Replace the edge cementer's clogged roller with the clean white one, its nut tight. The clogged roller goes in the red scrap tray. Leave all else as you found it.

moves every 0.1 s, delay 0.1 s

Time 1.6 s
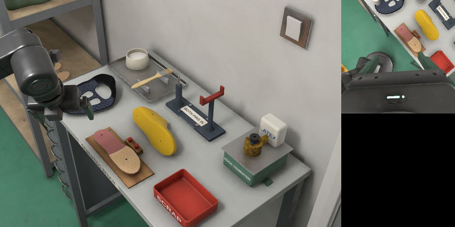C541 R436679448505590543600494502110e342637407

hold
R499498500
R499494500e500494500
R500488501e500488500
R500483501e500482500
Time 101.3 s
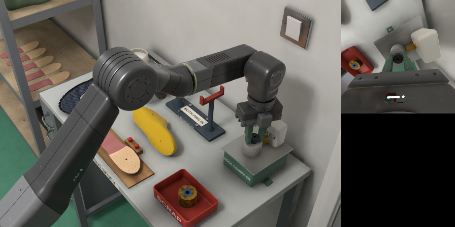C541 R557713460500600500597500524027e477629420

hold
R499499500501506499500
R499499500501511499500
R500499500500514500500
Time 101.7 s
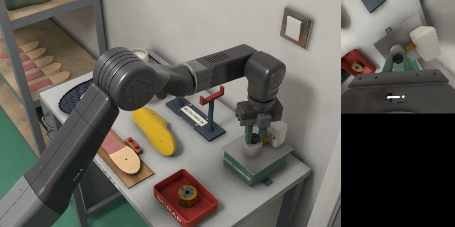C541 R557713460500600500598500517026e477629420

R499499499500513500500
R499499500500508499500
hold
R499498500500503500500
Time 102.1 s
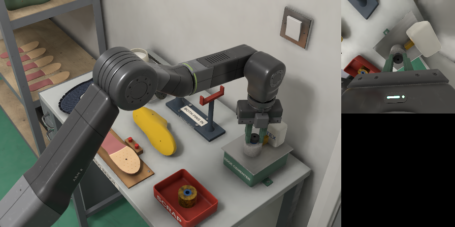C541 R557713460500600500600500503025e477629420

hold
hold
R500499500500508500500
R500499500500514500500
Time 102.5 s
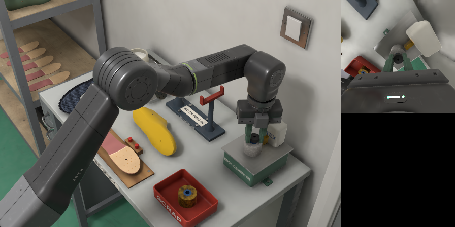C541 R557713460500600500600500501025e477629420

R500499499500517499500
R499499499500515499500
R499499499500510500500
hold
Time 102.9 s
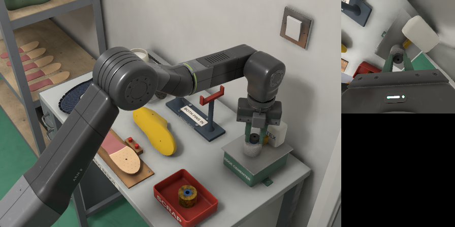C541 R557713460500600500598500482027e477629420

hold
R499499499500502500518
hold
hold
hold
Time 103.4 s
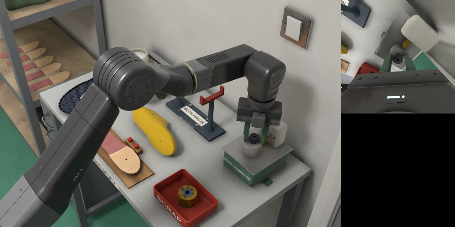C541 R557713460500600500598500481044e477629420

R499497500
R499488500
R497479499501501499504
R493473497505502498500
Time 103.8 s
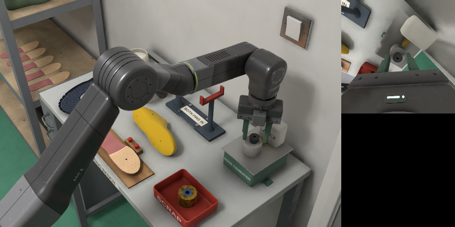C541 R557710460500600500598500479049e477629420

R488472495509503498507
R483477492513504497500
R480484490516505497507
R478487489517505496500
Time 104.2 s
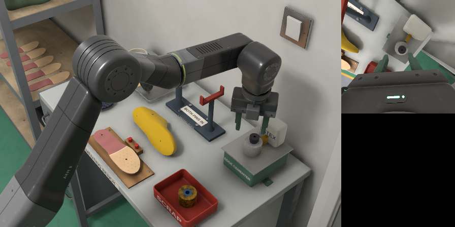C541 R552700458504599515597500474063e470618413

R479487489517506495506
R478486489516506495500
R479486489516506495507
R479486489517505495500
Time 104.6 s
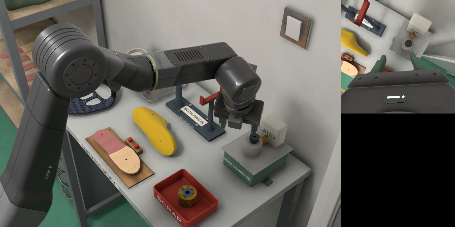C541 R543694454514591538594500466076e457604400

R479486489516505494507
R479486488516506493500
R479486489516506494506
R481486489514505494500
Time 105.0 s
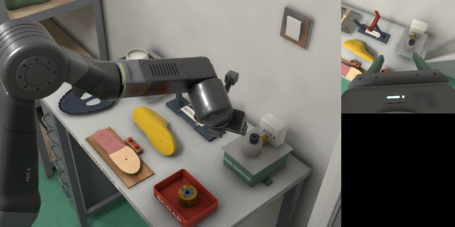C541 R534689449527578557591500458089e444596389

R484488490512504494500
R488492493509503496500
R492495496505502498500
R496497498502501499500
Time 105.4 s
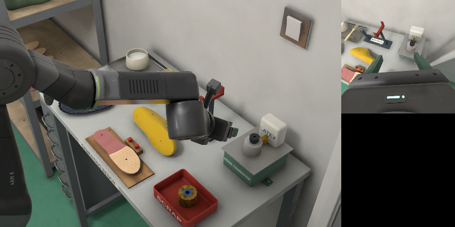C541 R528684446536565567588500453089e435592382

hold
hold
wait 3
R499500501
hold
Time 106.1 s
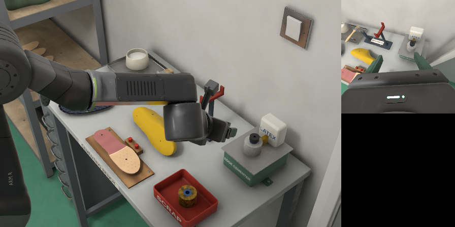C541 R528684445537565567588500452089e433592381

hold
hold
hold
R499500500
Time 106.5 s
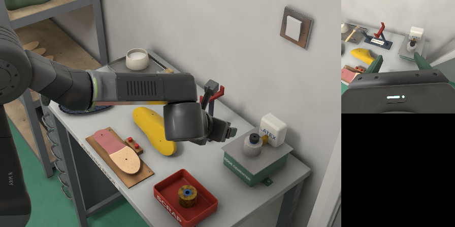C541 R528684446537565567588500452089e434592381

hold
hold
hold
hold
